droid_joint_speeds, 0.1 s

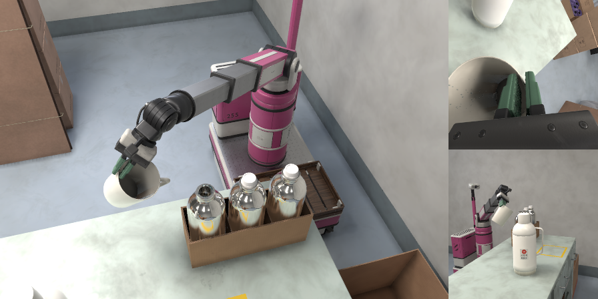R joints 43 114 210 234 -20 -68 155, 658 -740 1194, 30 -71 -64, -41 -70 58, 11. Camera 1358 -647 1997, -65 18 -74, 26 97 0

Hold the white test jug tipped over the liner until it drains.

[0.26, -0.14, 0.060, 0.058, 0.59, 0.13, -0.01, 1.00]
